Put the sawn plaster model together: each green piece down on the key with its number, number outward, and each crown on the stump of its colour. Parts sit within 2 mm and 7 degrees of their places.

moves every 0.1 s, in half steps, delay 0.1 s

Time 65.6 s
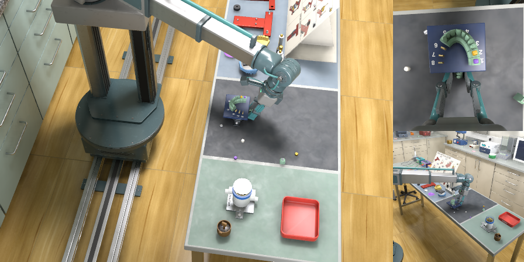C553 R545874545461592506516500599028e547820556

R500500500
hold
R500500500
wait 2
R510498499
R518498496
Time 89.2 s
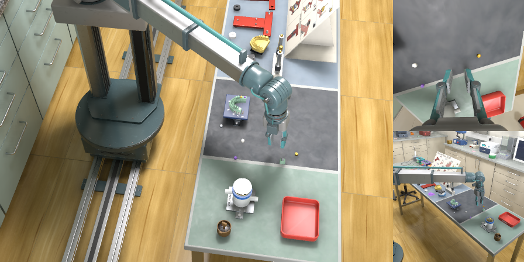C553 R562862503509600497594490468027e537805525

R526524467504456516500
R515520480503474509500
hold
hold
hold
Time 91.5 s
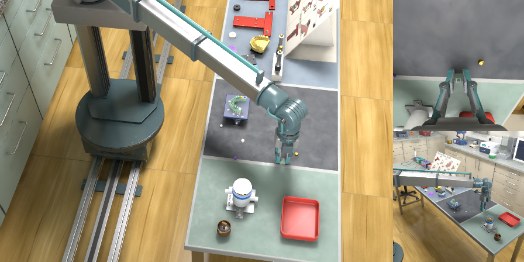C553 R567874497500600500600500493017e549816515

hold
hold
R500488500500500500496
R499476504500504500508
R488458520500522500500
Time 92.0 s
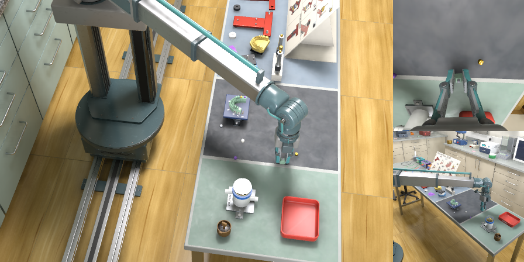C553 R567873497500600500600500493017e549816515

R474450539500544500500
R459452559500568500500
R449464574500584500500
R445474581500596500500
R443482585500600500500
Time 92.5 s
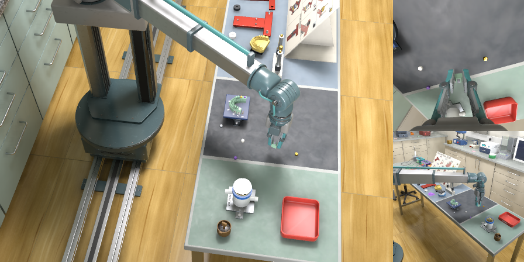C553 R559864508500600500588500452017e543807524

R442486587500602500500
R442488587500602500500
R443488585500602500500
R445488584500598500500
R449494577500590500500
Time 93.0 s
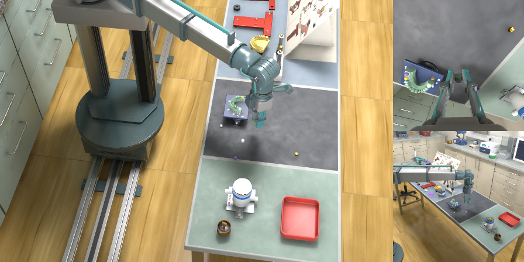C553 R546861528500600500528500404017e530804543

R455500566500580500500
R468506545500556500500
R483510525501532499500
R493510510
hold
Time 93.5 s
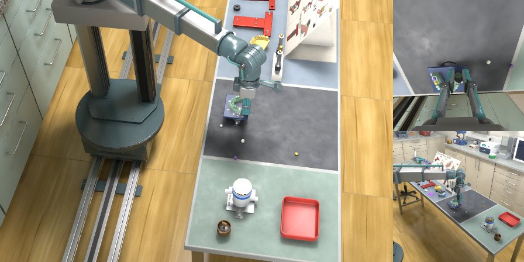C553 R539861539500600500482500402017e520805556

R500502500500502500500
hold
hold
R500502500501500501500
R497502500
R497504500
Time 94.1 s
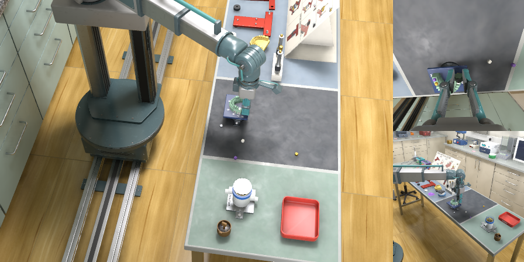C553 R539862539500600500481500402017e520805556

R499504501
R500508500
R500510500
R500512500
R500512500
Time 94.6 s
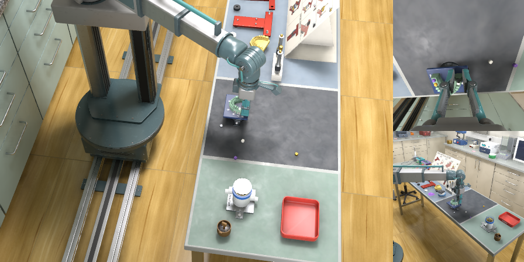C553 R538863539499600501481500402017e520806555

R500512500
R500508500
R500504500
R500504500
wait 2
R500504500500500500510
R500504500500500500506
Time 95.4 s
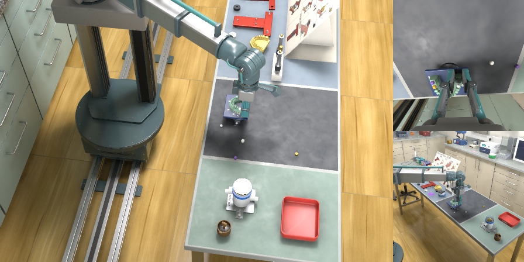C553 R538865539499600501481500402017e520808555

hold
hold
hold
hold
hold
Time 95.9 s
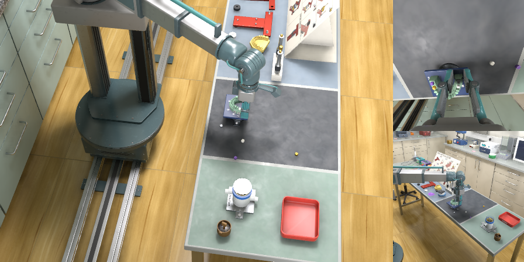C553 R538865539499600501481500402023e520808555

hold
R500490500
R503476497500500500497
R513456490497502494500
R527446476495504489500
R550458454491506479500
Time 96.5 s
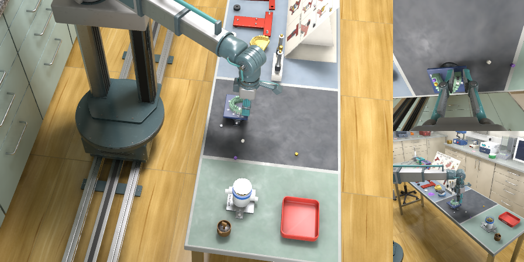C553 R540860538501600500480500402020e520805555

R572480436489510469500
R583504425488512462500
R588518421485512459500
R591524421485512456500
R592526420487512457500
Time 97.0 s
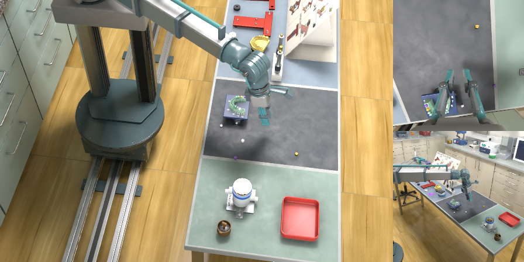C553 R556858524526596490473497404020e523803547

R589528420487510457500
R585530424488510459500
R575530434489508463500
R562530446492508469500
R542526463495506477500
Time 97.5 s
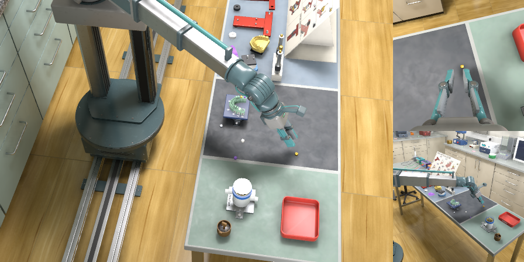C553 R576865506553582479464499407020e528817536

R523520481
R507512493
hold
R500502500
hold
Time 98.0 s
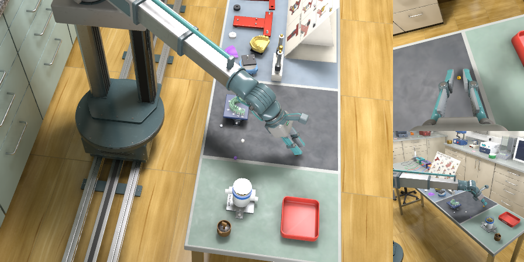C553 R579868503557579477463500407020e528821534

hold
R500506500
R500514500
R500524500499500499500
R500528500
R500526500
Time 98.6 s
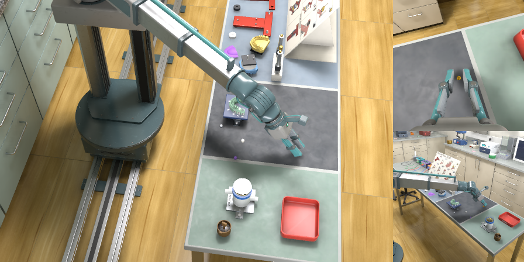C553 R579870503558578476463500407020e528823534

R500520500
R500512500
hold
hold
R500500500500500500490
hold
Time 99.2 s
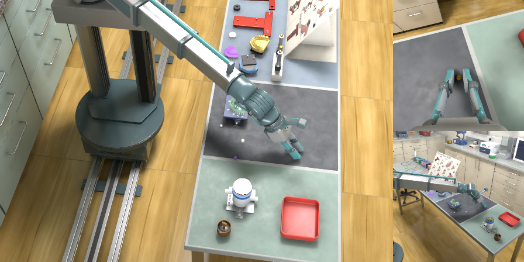C553 R579874503558578476463500407020e528827534

hold
hold
hold
R500500500500500500497
hold
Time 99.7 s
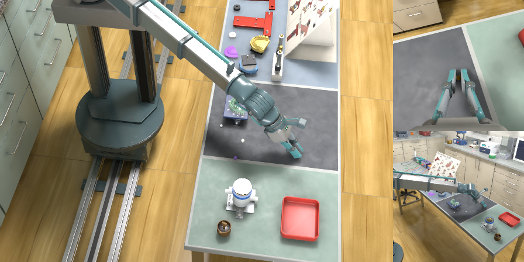C553 R579874503558578476463500407010e528827534

hold
hold
hold
R500488500
R496474504500498500500
R483456519501494501500
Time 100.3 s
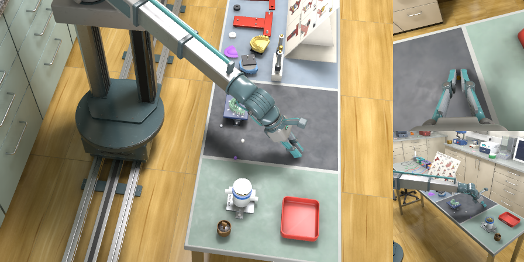C553 R579873503558578476463500407010e528826534

R467446540501490501500
R442450567501484501500
R423458588500478503500
R413468600500474503500
R409474607501472501500
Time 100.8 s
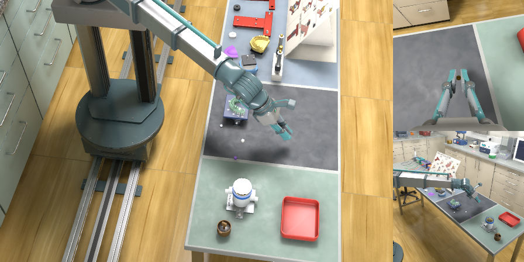C553 R568863516559579483473499404010e519817542

R409478607501472501500
R409478607500472500500
R409478607501472499500
R410480603501472499500
R419486592501476499500
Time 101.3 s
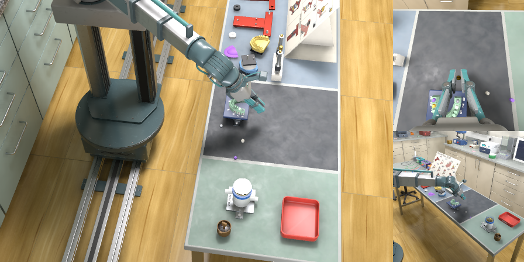C553 R547857540561579496494500400010e498812559

R435494577501480499500
R457504550500486500500
R477512528500492500500
hold
hold
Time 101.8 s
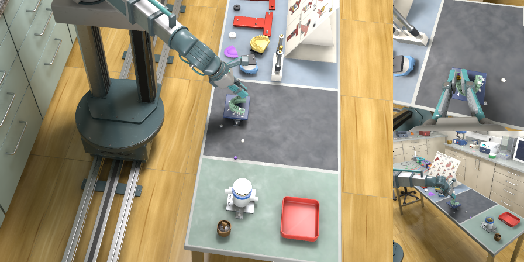C553 R536857553562579504506500400010e484811569

hold
R500500500
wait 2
R499502501
R497504500501500499500
R497504500
R499504499
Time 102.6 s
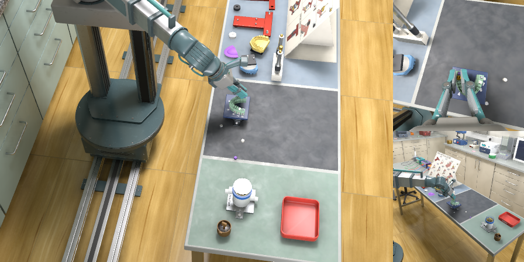C553 R536858553562578504506500400010e484812569

R500506500
R500508500
R500510500
R500510500
R501508501
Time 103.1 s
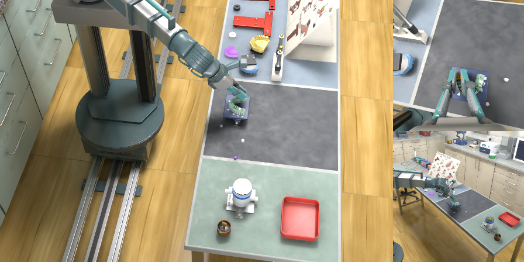C553 R536860553562578504506500400010e483813569

R501506501
hold
hold
R501504501500498500506
hold
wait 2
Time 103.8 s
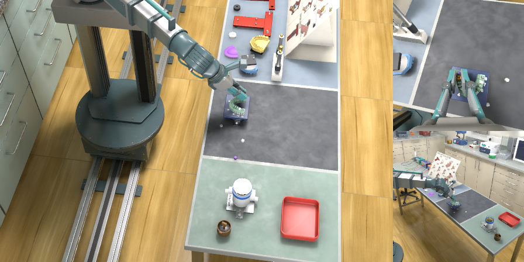C553 R536860553562578504507500400015e484814569

hold
hold
R500490500
R500476497500502500500
R499458482500510503500
R501450463500520506505
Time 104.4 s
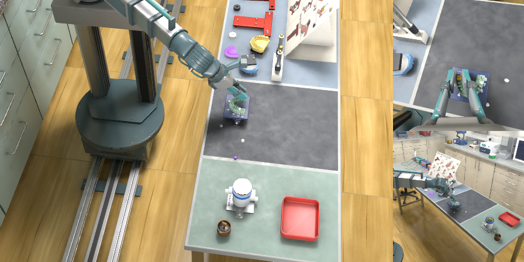C553 R536859553562578504507500400016e484813569

R501464435500536506500
R500492414500548506500
R501516400500556503500
R499532395499558501500
R499540398497558497500
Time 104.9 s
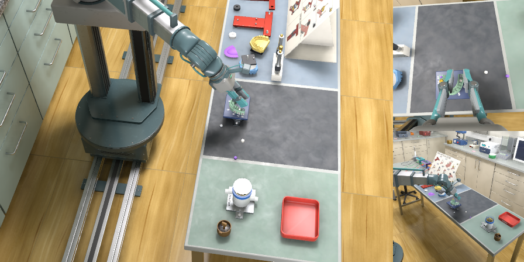C553 R536854539558580488479500402021e486808564

R499544404496556496500
R500548419497546494500
R498550438496536496500
R498544463497522497500
R499532484
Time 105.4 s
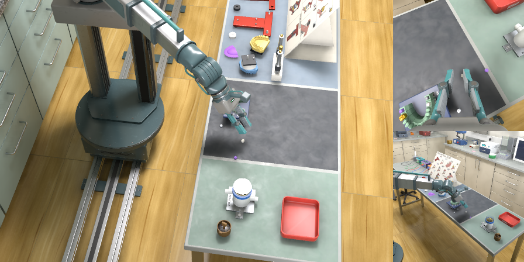C553 R536863519551579466444500417021e490817557

hold
R500506500
hold
hold
R500508500
R500514500499500499500
